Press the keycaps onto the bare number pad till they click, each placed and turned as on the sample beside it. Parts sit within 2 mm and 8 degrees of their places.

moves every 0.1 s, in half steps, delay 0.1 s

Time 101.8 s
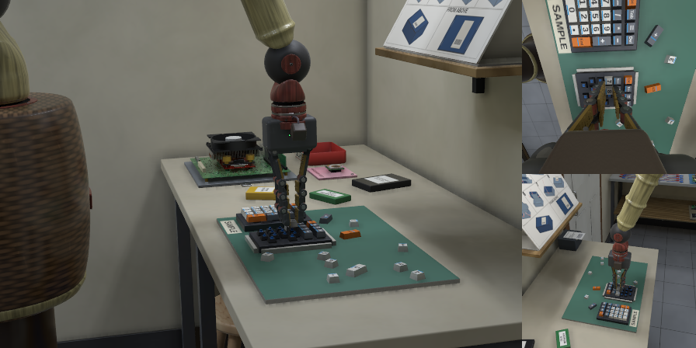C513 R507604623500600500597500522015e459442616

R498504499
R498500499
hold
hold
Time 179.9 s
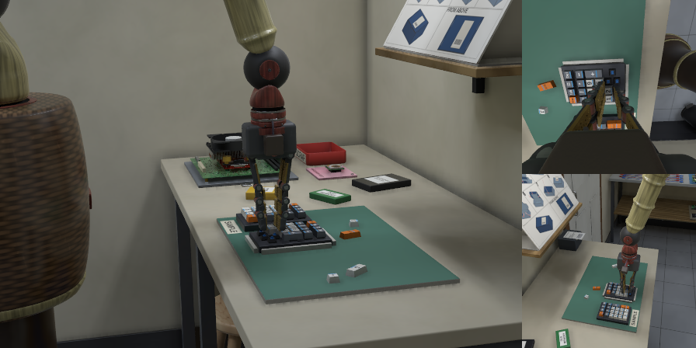C513 R498605621500600500402500479020e457440615

R498490499
hold
hold
hold
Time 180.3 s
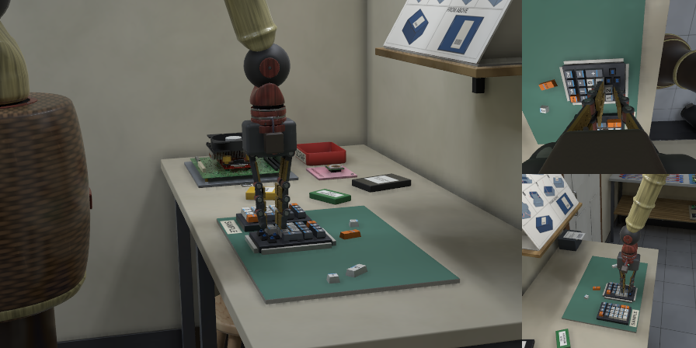C513 R498604621500600500402500479020e456439615

hold
R498498499500500500480
hold
hold
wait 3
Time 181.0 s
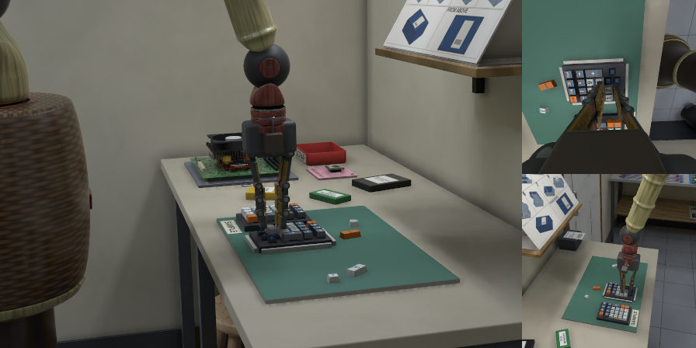C513 R498604621500600500402500479018e457439615

hold
hold
R501500498
R499504497
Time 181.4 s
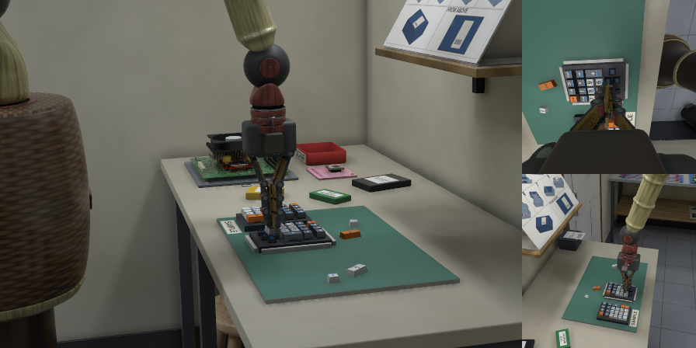C513 R498604621500600500402500479000e457439615

R499512497
R498518499
R498520499
R498524499
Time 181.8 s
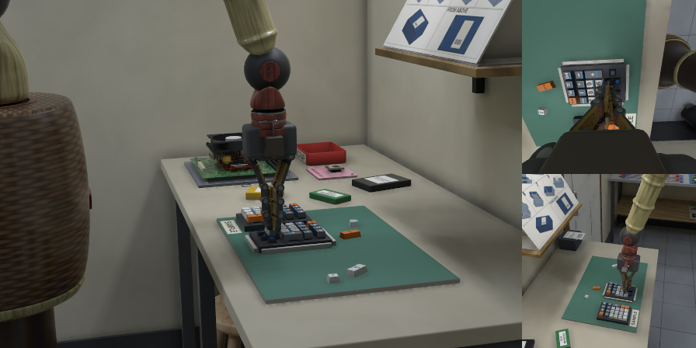C513 R498606621500600500402500479000e458441615

R498526499
hold
hold
hold
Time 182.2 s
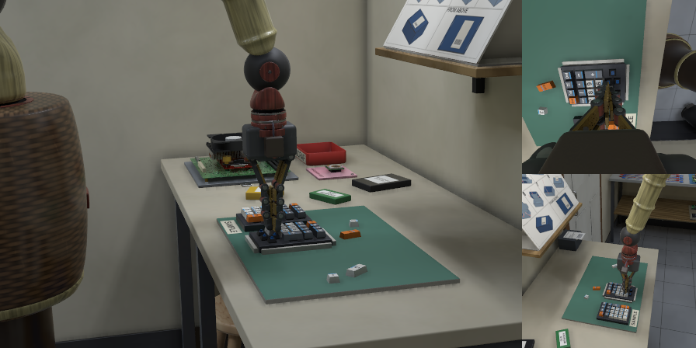C513 R498606621500600500402500479000e458441615

R498514499500500500518
R498502499
R498486499
R502472501
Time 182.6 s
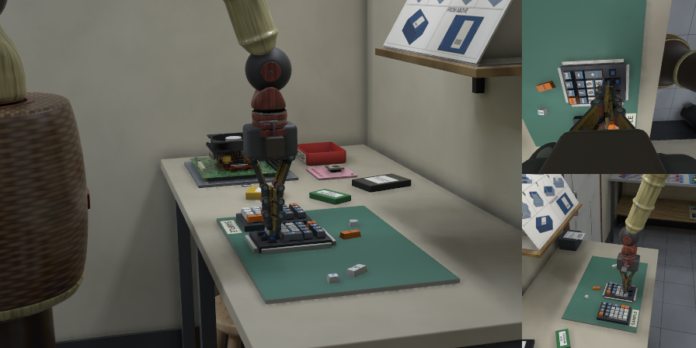C513 R498606621499600500402499479000e457441615

R519472513499502497500
R543482527500504500500
R579494548500510500500
R607498564500514500500
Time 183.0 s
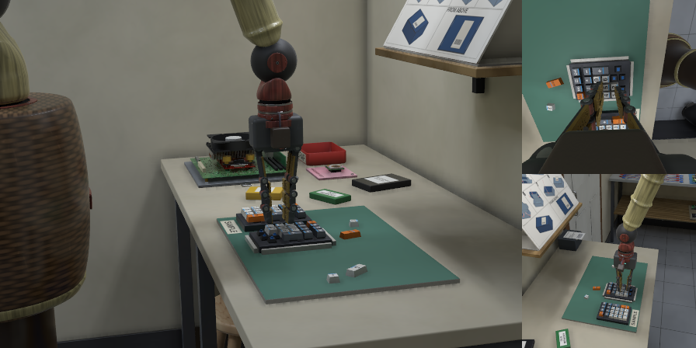C513 R503602623500600500402500480024e457439616

R616504569500516500500
R613508566501516498500
R593514555501516498500
R574518544501514498500
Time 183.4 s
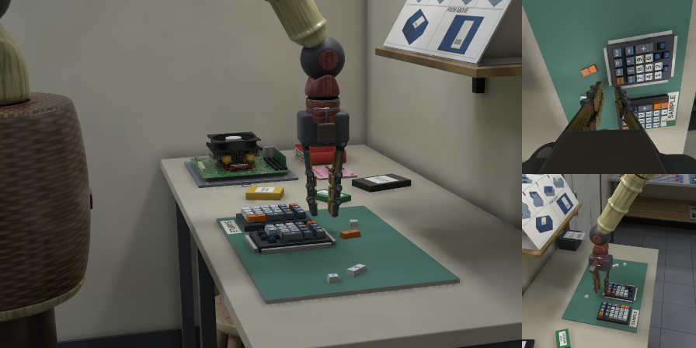C513 R526604637499600499400499490024e465449624

R547522529
R530524517501504496500
R513520506
R504512501
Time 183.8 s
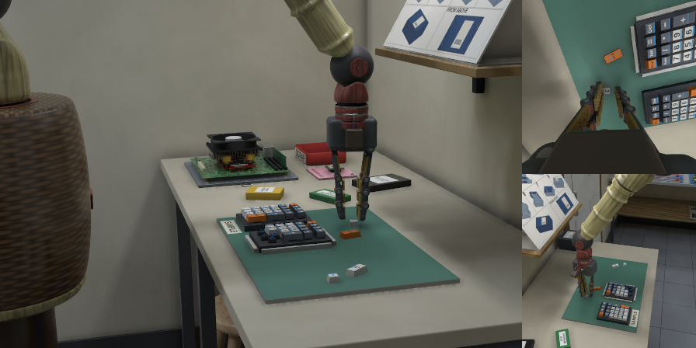C513 R537609644499600499400499497024e471460628

Re516514503
R499500497
hold
hold
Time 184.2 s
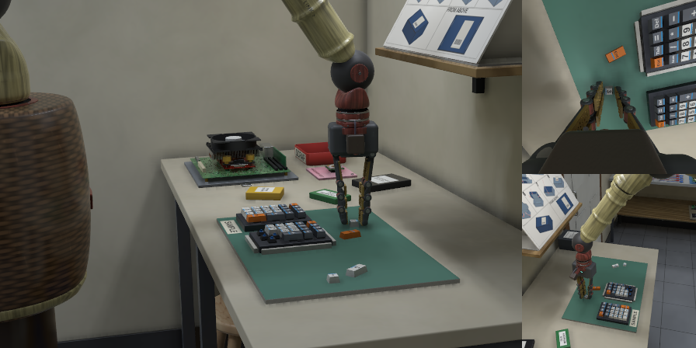C513 R538611645500600500400500497024e472461628

hold
R499496497500500500489
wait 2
R498496499
hold
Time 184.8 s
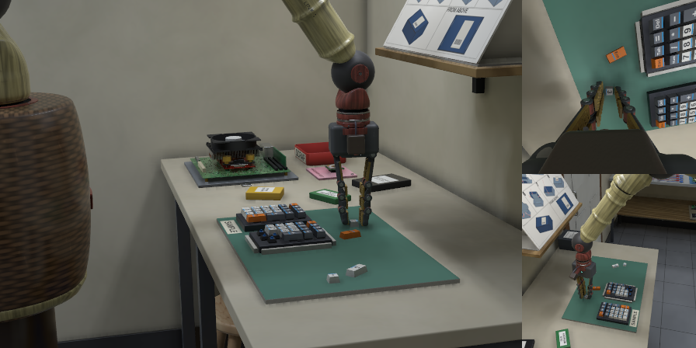C513 R538611644500600500400500497021e472461628

hold
R497494497
R497486497502498501500
R494474494502494501500
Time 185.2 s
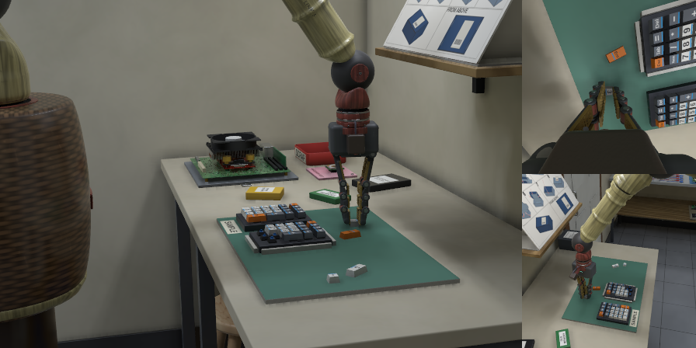C513 R538610644500600500400500497015e472461628

R485460489500484500500
R474454483500470500500
R466460476500452500500
R458474469500436500500
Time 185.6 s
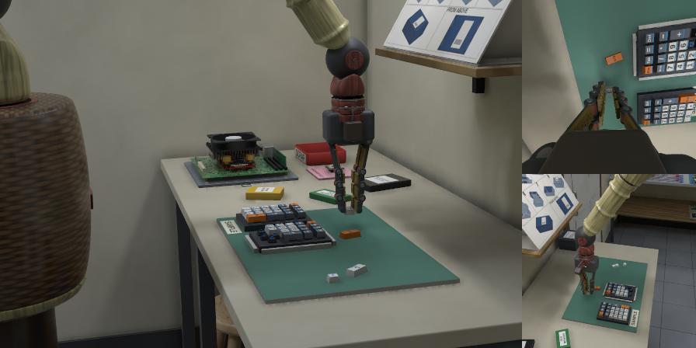C513 R535603642500600500402500482015e469454626

R451488464500424500500
R448494461499414502500
R445498458499402502500
R445498458500394500500
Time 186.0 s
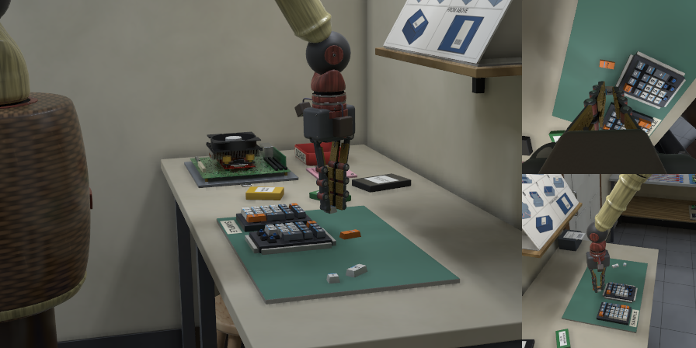C513 R524601634500600500433500426015e464446622

R442498459500388500500
R444496460497384501500
R447496463497382501500
R451498464499380502500
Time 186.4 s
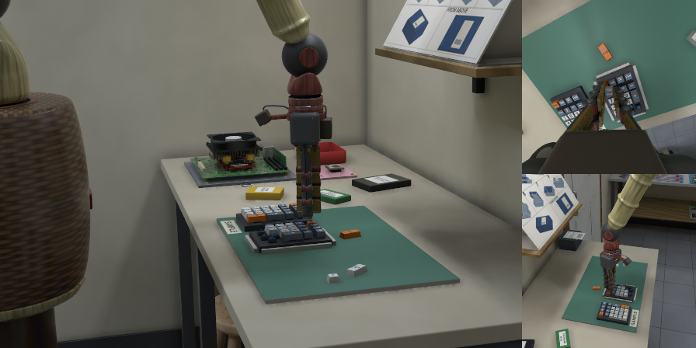C513 R514601627500600500497500400015e461442618

R454498467500380500500
R459498471500384500500
R464496475500388500500
R468496476499394502500
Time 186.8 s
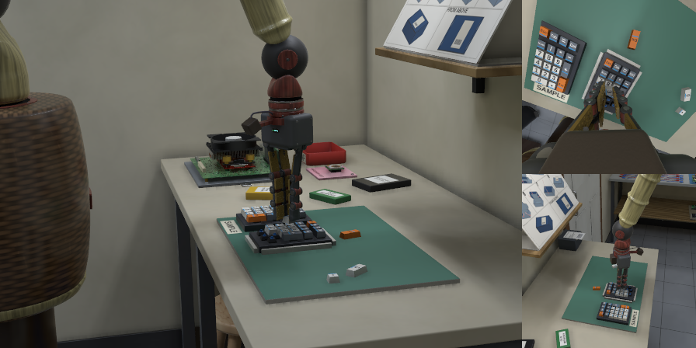C513 R504601620500600500578500438015e457438614

R477496482498402499500
R479498487498412499500
R484498490500424500500
R488498492500438500500
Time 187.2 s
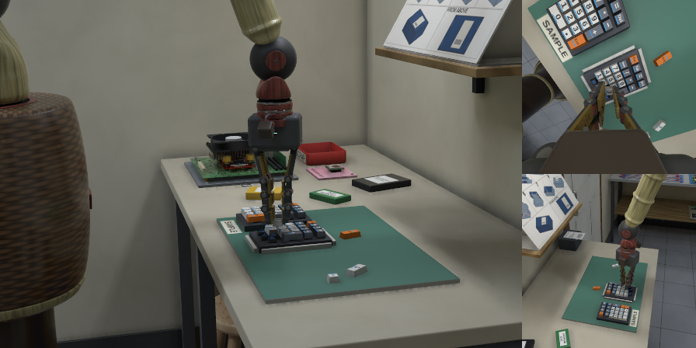C513 R501601617500600500600500490015e456437612

R491502495500454500500
R493504496500468500500
R496504499500484500500
R498502499
